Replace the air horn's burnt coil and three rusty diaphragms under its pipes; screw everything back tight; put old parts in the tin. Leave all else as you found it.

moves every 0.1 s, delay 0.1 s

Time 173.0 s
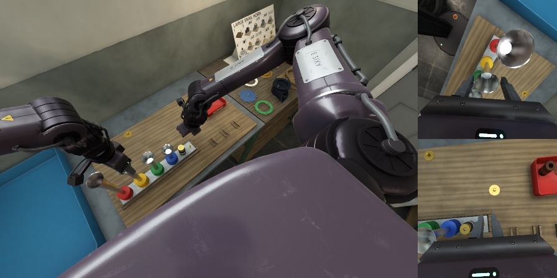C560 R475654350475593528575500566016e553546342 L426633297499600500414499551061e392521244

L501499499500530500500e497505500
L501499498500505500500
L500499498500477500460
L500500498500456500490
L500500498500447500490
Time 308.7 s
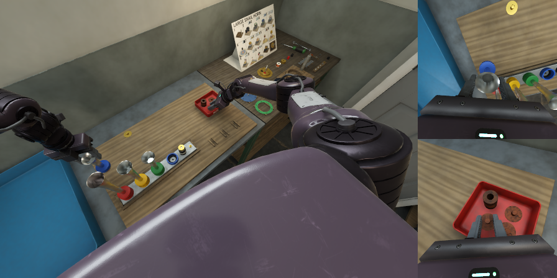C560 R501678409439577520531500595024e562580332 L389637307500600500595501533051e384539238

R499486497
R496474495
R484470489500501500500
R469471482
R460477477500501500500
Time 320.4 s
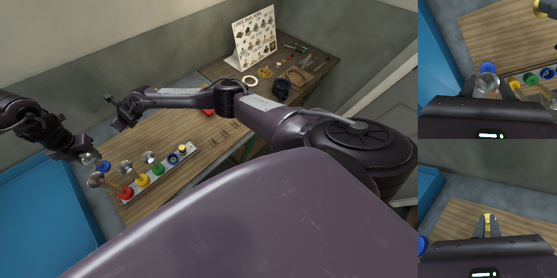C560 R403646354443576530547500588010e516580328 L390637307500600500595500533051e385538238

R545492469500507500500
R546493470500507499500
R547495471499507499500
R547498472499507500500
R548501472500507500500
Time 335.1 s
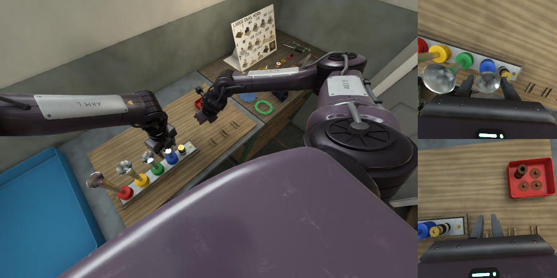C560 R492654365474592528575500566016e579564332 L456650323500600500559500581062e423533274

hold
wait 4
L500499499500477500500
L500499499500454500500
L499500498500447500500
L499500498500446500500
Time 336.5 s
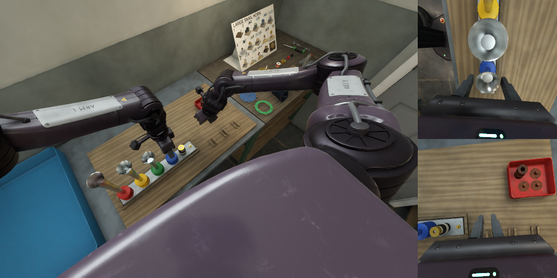C560 R492654365474592528575500566016e579564332 L456650323500600499432501573062e415546271

L500500499500447500500
L500499498500447500500e499507498
L499499498500446500500e501503501
L500499498500446500500e502501502
L500500498500446500500e502502502
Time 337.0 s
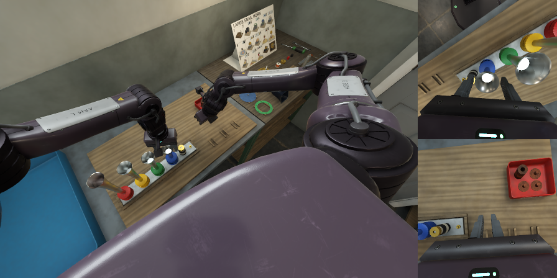C560 R492654365474592528575500566016e579564332 L456651323500600499401500489062e414553270

L500499499501447501500e501503500
L500499498500447500500e502502502
L500499498500446500500e501501500
L500499499500446500500e502500501
L500499498500446500500
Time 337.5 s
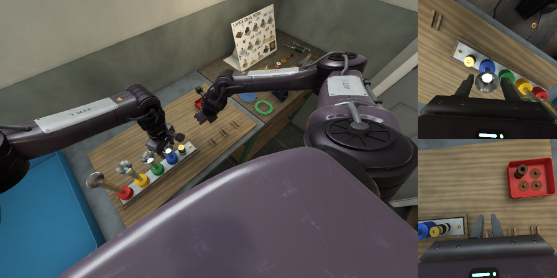C560 R492654365474592528575500566016e579564332 L456650323501600500469500405062e413553270

L500499498500446500460e499510498
L499500498500446500460e500506499
L499500499500451500460e502503501
L500499499500471500500
L500499498500495500500
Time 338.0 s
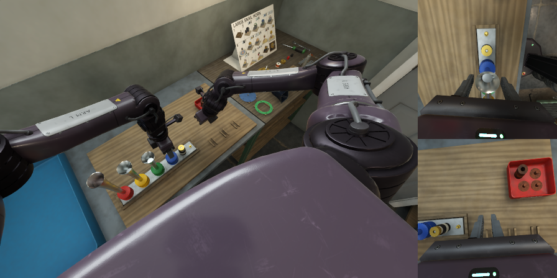C560 R492654365474592528575500566016e579564332 L456651323501600500557500418062e412556269

L500499498500522500460
L500499498500543500490
L500499498500552500490e507484506
L500499498500554500490
L500499498500553500500
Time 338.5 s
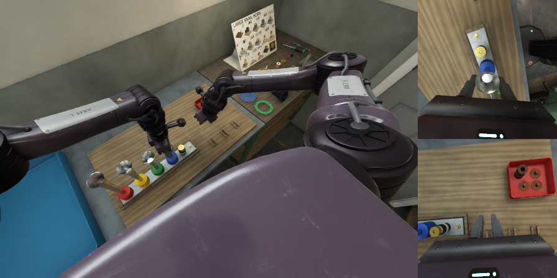C560 R492654365474592528575500566016e580564332 L456650323501600500522500402050e413552270

L500499498500553500500
L500499498500553500500
L500499498501553500500
L500499498501553500500
L500499498500554500500
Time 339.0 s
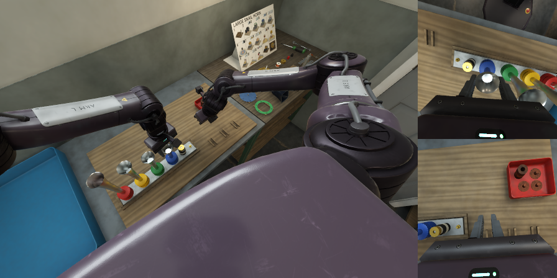C560 R492654365474592528575500566016e580564332 L456650323500600499428500430050e417543272

L500499498500554500500
L500499498500553500500e509490503
L500499498500553500500e505497502
L500499498500553500500e502501501
L500499498500553499500e502502501
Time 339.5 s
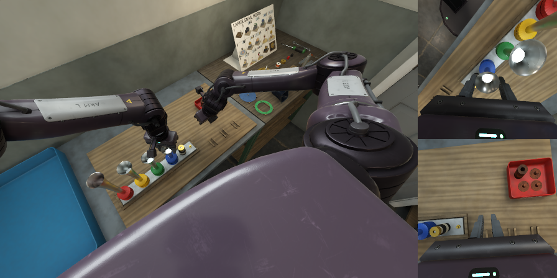C560 R492654365474592528575500566016e579564331 L456651323500600499403500526049e421537273

L500499498500553499500e502501501
L500499498500553500500e502501501
L500499498500553500500e502501501
L500499498500553500500e501503501
L500499498500553500500
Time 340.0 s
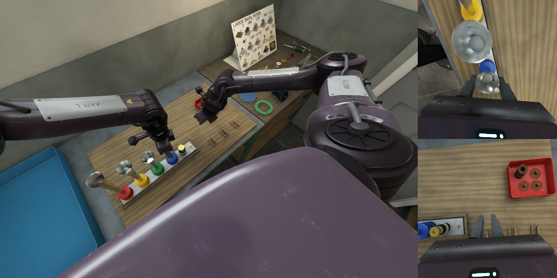C560 R492654365474592528575500566016e580564331 L456651323499600500472500596049e421537273

L500499498500554500500e510492503
L500499498500550500512
L500499498500529500500
hold
hold
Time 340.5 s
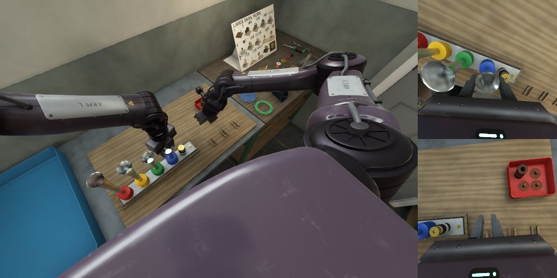C560 R492654365474592528575500566016e579564331 L456651323499600500555500584049e424533274

hold
hold
L499499499
hold
hold
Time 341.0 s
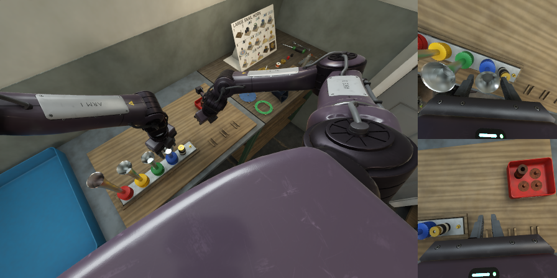C560 R492654365474592528575500566016e579564332 L456651323499600500555500583061e424533274

hold
L500499498500477500500
L500499498500454500500
L499500498500447500500
L499499499500446500500
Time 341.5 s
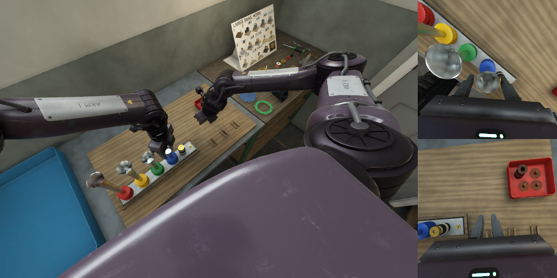C560 R492654365474592528575500566016e579564332 L456651323499600500514500599061e421536273

L500499498500446500500
L500499498500446500500
L500499498500447500500
L500500498500447500500
L499500499500446501500
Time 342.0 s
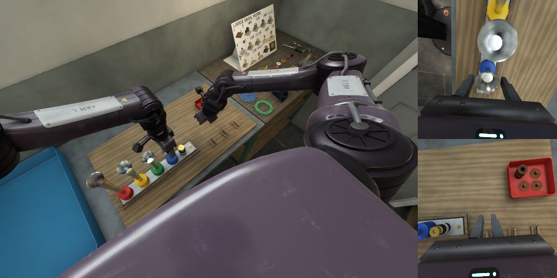C560 R492654365474592528575500566016e579564332 L456651323500600499428501570061e416546272

L499499499500446501500
L500499498500447500500
L500500498501447500500e499505499
L500500498500446500500e501499500
L500498499500446500500e501501500
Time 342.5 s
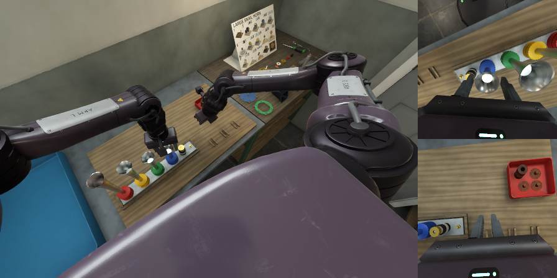C560 R492654365474592528575500566016e580564332 L456651323500600500407500464061e413553270

L500499498500447500500e502502502
L500499498500447501500e503502502
L500499499500446500500
L500499499500446500500e499511497
L499500498500446500500e501504500
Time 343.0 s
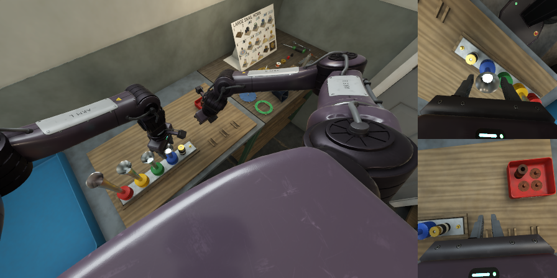C560 R492654365474592528575500566016e579564332 L456650323501600500483500401061e413555269

L499500498500446500460e502503501
L500499498500446500460e501501500
L500499499500450500460e502500501
L500499498500471500500
L500499498500495500460
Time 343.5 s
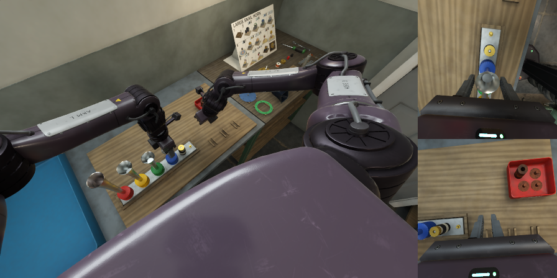C560 R492654365474592528575500566016e579564332 L456651323500600500568500426058e412556269

L500499498500522500490
L500499498500544500490
L500499498500553500490e506485505
L500499498500553500500
L500499498500553500500
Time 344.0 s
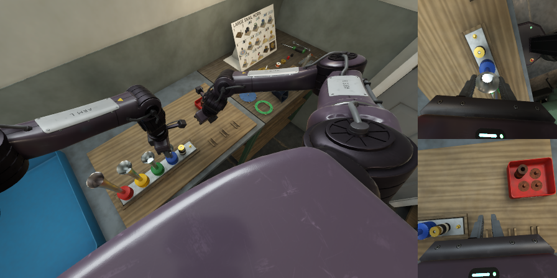C560 R492654365474592528575500566016e580564332 L456651323501600500516500401049e413552270

L499499498500553500500
L499499498500553500500
L500499498500553500500
L500499498500553500500
L500499499500553500500
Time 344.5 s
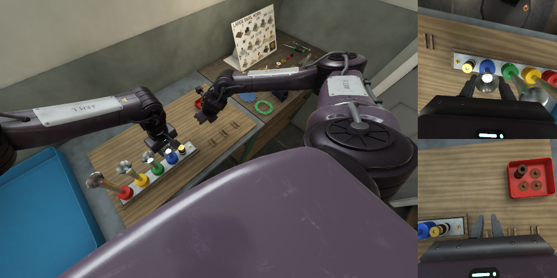C560 R492654365474592528575500566016e579564332 L456651323500600499431500427049e416544272

L500499499501553500500
L499499499501553500500
L499499499500554500500e506493502
L500499498500553500500e502500501
L500499498500553500500e501504501
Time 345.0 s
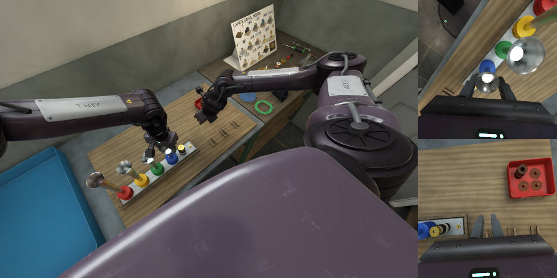C560 R492654365474592528575500566016e579564332 L456651323500600499405500531049e420538273

L500499499500553500500e502501501
L500499498500553500500e502500501
L500499498500554500500e502501501
L500499498500553499500e500500500
L500499498500553499500e503498501
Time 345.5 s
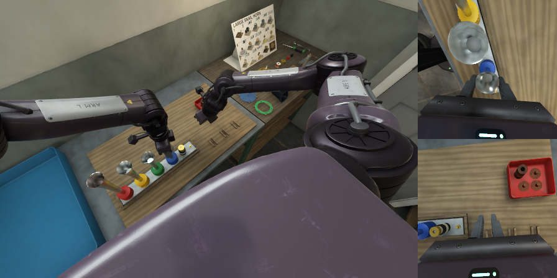C560 R492654365474592528575500566016e579564332 L456651323499600500468500595049e421538273

L500499498500553500500
L500499498500550500513
L500499498500530500500
hold
L500499498500500500500
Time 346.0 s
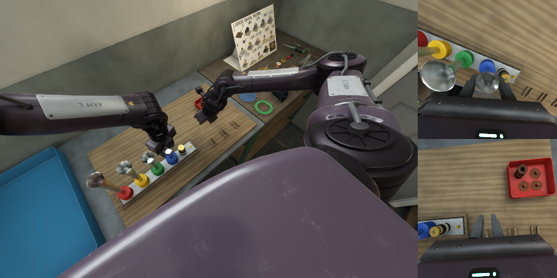C560 R492654365474592528575500566016e579564332 L456651323500600500552500585049e424533274

hold
L499499499
hold
hold
hold
L500499498500477500500
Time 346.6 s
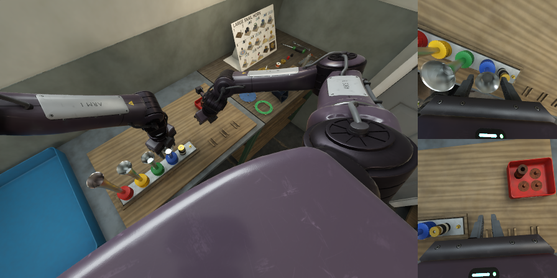C560 R492654365474592528575500566016e579564332 L456651323500600500552500586062e424533274

L500499498500454500500
L499500498500446500500
L499500498500446500500
L499499498500447500500
L500499499500446501500
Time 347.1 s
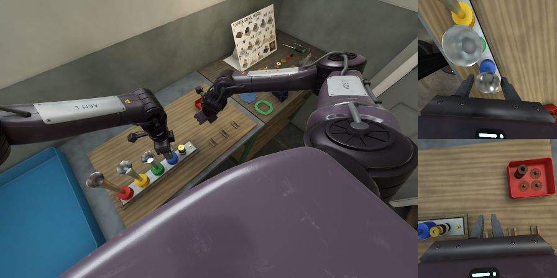C560 R492654365474592528575500566016e579564332 L456651323500600500468500595062e419540273

L500499499500446501500
L500499498500447500500
L499499498500446500500
L499500498500446500500
L500500498500447500500e499513499
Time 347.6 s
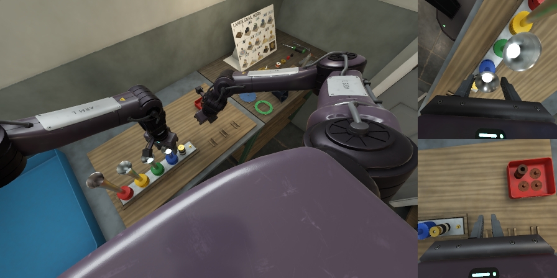C560 R492654365474592528575500566016e579564332 L456651323500600499402500520062e414550271

L500499498500447500500e501506501
L500499498500446501500e503501502
L500499498500446501500e503502502
L500499499501446500500e501501501
L500500499501446500500
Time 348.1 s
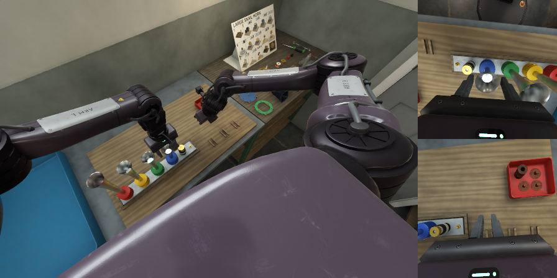C560 R492654365474592528575500566016e579564332 L456651323500600499433500426062e413553270

L500499498500447500500e500511499
L499499498500447500500
L499499499500446500500e501504500
L500500498500446500500e503498502
L500499498500446500500e502500501
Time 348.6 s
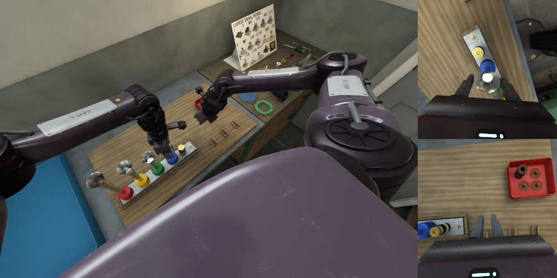C560 R492654365474592528575500566016e580564332 L456651323500600500529500404062e412557269

L500499498500446500460e501500500
L500500498500447500460e502500501
L500500499500451500460e504499503
L500499499500470500500
L499498499500495500460
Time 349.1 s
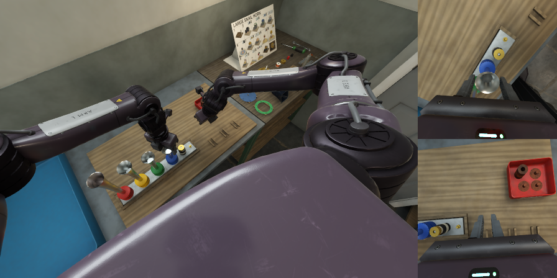C560 R492654365474592528575500566016e579564332 L456651323500600500595500469050e413556269

L500498498500522500490
L500499498500543500490e505486504
L500499498500552500490
L500499498500554500500
L499499498500554500500
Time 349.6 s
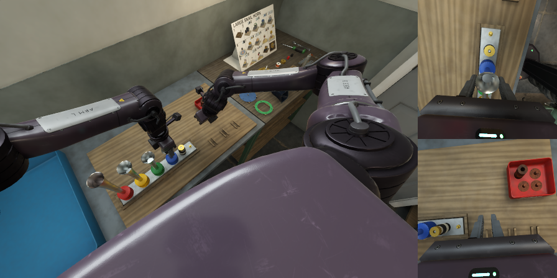C560 R492654365474592528575500566016e579564332 L456651323500600500559500419049e414552270

L499499498500553500500
L499499498500553500500
L499499498500553500500
L499498498500553500500
L499498498500553500500
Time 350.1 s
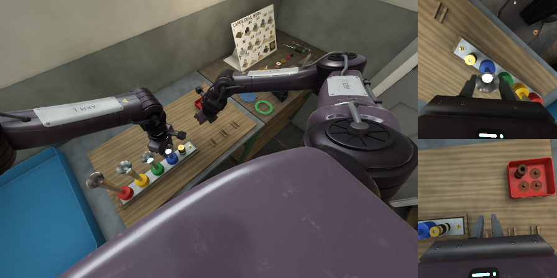C560 R492654365474592528575500566016e579564332 L456651323501600500471500404049e416544272

L499498499500553500500
L499498499501553500500
L499498499501553500500e506495502
L499498499500553500500e501503501
L499498499500553500500e501504501
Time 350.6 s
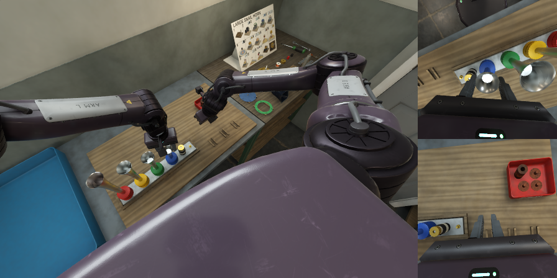C560 R492654365474592528575500566016e579564332 L456651323500600499401500485049e420537273

L500498499500553500500e502501501
L500498499500553499500e502501501
L500498499500553499500e502500501
L500498499500554499500e502501501
L500498499500554499500e499503500
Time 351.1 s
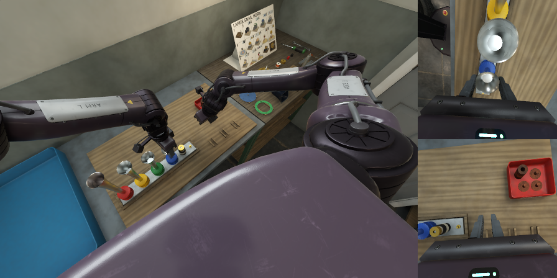C560 R492654365474592528575500566016e579564332 L456652323499600499428500570049e421538273

L500498498500553499500e500501500
L500498498500549500500e503499501
L500498498500532500500
L501499498500514500490
L500499498500505500490
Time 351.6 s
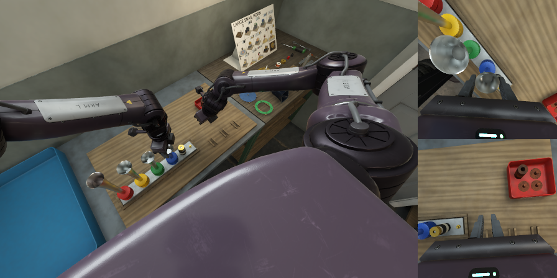C560 R492654365474592528575500566016e579564332 L456651323499600500506500600051e420537273

L500499498500503500490
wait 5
L500499498500502500511
hold
hold
hold
hold
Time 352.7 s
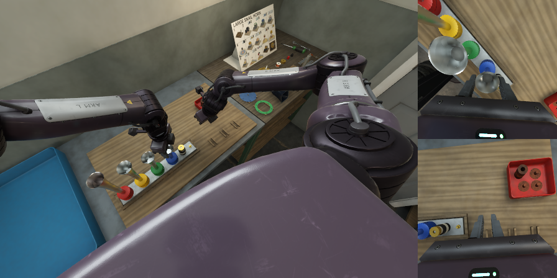C560 R492654365474592528575500566016e580564332 L456651323499600500508500600051e421537273

hold
R500493499500500500540 L499493499
R500482499500500500540 L499482499
R500474498500500499540 L500472498
R500471498500500499540 L501466496
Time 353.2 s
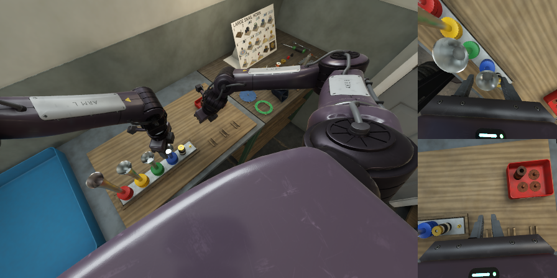C560 R492650365474592528575501566016e580562331 L456648323499600500509500600062e420535272

R499471498500500500540 L502463494500500500526
R500474498500500500540 L505462492
R500481499500500500532 L506465491
R500491499500500500500 L506472492
L505483494
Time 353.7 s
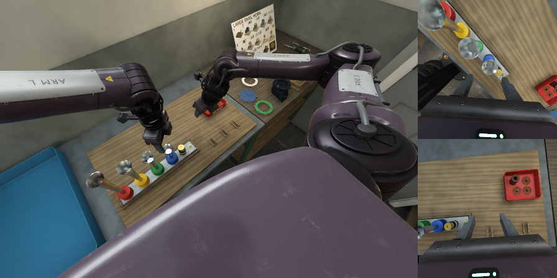C560 R492637365475593528575500567056e581558332 L458628321499600500509500600073e418522268

L502493496
hold
hold
hold
hold
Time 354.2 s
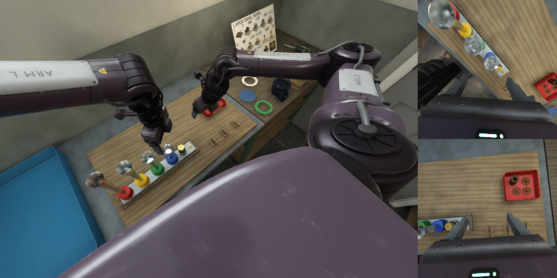C560 R492636366475593528575500566088e581558332 L459624320499600500509500600088e418520267

hold
hold
hold
hold
hold
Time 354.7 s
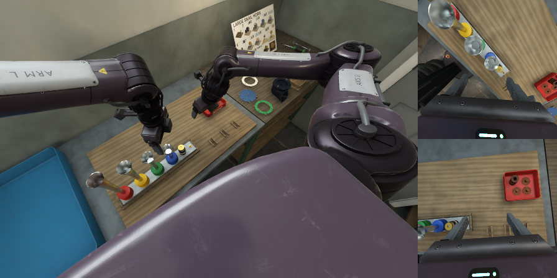C560 R492636365475593528575500566088e581558332 L459624320499600500509500600088e418520267

hold
hold
hold
hold
hold
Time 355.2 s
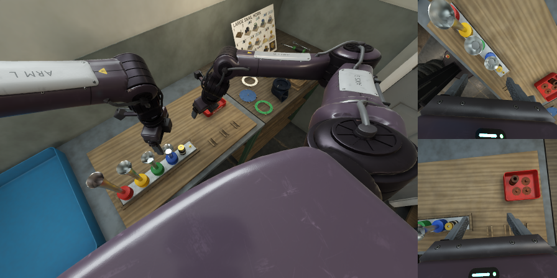C560 R492636365475593528575500566088e581558332 L459624320499600500509500600088e418520267

done
